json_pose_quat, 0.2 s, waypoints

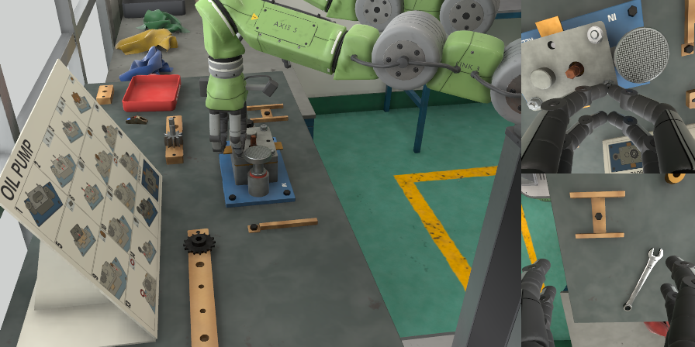R 444 -432 111, 0 0 -100, 100 1 0, 126, tips 18 -74 147, 18 74 146, -18 74 147, -18 -75 147. L 538 -67 90, 0 0 -100, 25 97 0, 0, tips 18 7 145, 18 -8 146, -18 -7 146, -18 7 145. Base. Camera 584 834 606, -10 -84 -54, -99 12 -2
{"right": {"position": [0.444, -0.432, 0.111], "rotation": [0.001, -0.704, -0.710, 0.001], "gripper": 0.126, "thumb": [0.018, -0.074, 0.147], "index": [0.018, 0.074, 0.146], "middle": [-0.018, 0.074, 0.147], "ring": [-0.018, -0.075, 0.147]}, "left": {"position": [0.538, -0.067, 0.090], "rotation": [0.001, -0.128, -0.992, 0.001], "gripper": 0.000, "thumb": [0.018, 0.007, 0.145], "index": [0.018, -0.008, 0.146], "middle": [-0.018, -0.007, 0.146], "ring": [-0.018, 0.007, 0.145]}, "base": [0.000, 0.000, 0.000]}

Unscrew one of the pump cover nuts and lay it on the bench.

{"right": {"position": [0.444, -0.433, 0.112], "thumb": [0.018, -0.074, 0.146], "index": [0.018, 0.074, 0.147], "ring": [-0.018, -0.074, 0.147]}, "left": {"position": [0.535, -0.075, 0.090], "rotation": [0.002, -0.336, -0.942, 0.000], "gripper": 0.010, "thumb": [0.019, 0.012, 0.147], "index": [0.018, -0.013, 0.146], "middle": [-0.018, -0.012, 0.147], "ring": [-0.018, 0.012, 0.146]}}
